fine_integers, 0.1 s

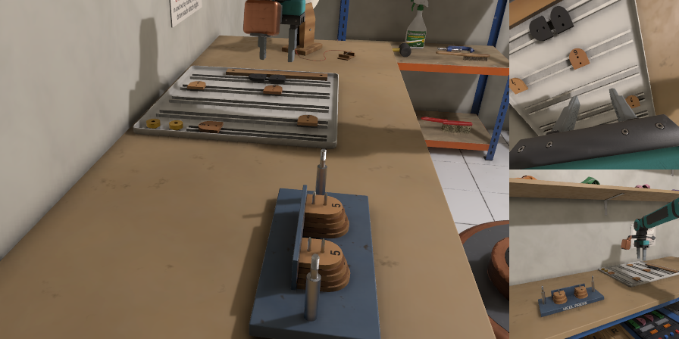R 733 -95 923, 0 1 -100, -99 13 0, 55. Camera 589 957 1213, 16 -86 -48, -98 -18 1
73327,-9469,92300,-20716,23588,130,5506

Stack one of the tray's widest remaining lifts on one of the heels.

74903,-15286,88144,-22215,22204,24,5506
